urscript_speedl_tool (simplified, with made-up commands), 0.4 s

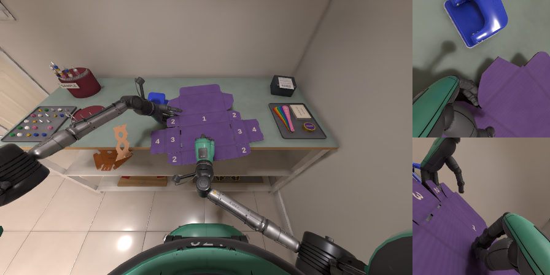R -13 503 364, 12 63 76, -12 -76 64, 0, tips 15 46 122, 24 52 126, 7 52 126, -10 42 60, -21 40 55. L -139 461 509, 91 34 24, 42 -80 -42, 47, tips 14 -16 124, 21 -79 125, 4 -77 125, -12 -78 122, -28 -80 109. Base. Head 0 46. Camera 1302, 0 79 61, 100 0 0

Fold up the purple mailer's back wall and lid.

right: speedl(in_tool([0.005, -0.018, 0.013, 0.00, 0.00, 0.00]), a=5)
right: rq_move(255)
right: set_thumb([0.006, 0.054, -0.030])
right: set_index([-0.012, -0.037, -0.015])
right: set_middle([-0.005, -0.031, -0.016])
right: set_ring([0.000, 0.000, -0.004])
right: set_little([-0.002, 0.001, -0.003])
left: speedl(in_tool([0.000, 0.000, 0.000, 0.00, 0.00, 0.00]), a=5)
left: rq_move(136)
left: set_thumb([0.000, 0.000, 0.000])
left: set_index([0.000, 0.006, 0.002])
left: set_middle([0.000, 0.000, 0.000])
left: set_ring([0.000, 0.000, 0.000])
left: set_little([0.000, 0.000, 0.000])
set_base([0.000, 0.000, 0.000])
set_head([0.00, 0.00])
